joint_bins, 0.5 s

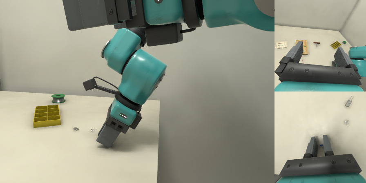R joints -22 54 100 99 -18 74, 600 59 20, 46 17 -87, 36 -93 1, 21. L joints -10 8 146 11 -54 157, 507 260 296, 98 -7 -17, -7 -100 4, 94. Camera 374 527 274, 29 -92 -25, -95 -31 3

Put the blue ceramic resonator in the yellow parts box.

128 128 128 128 128 127 0 128 128 128 128 128 128 255
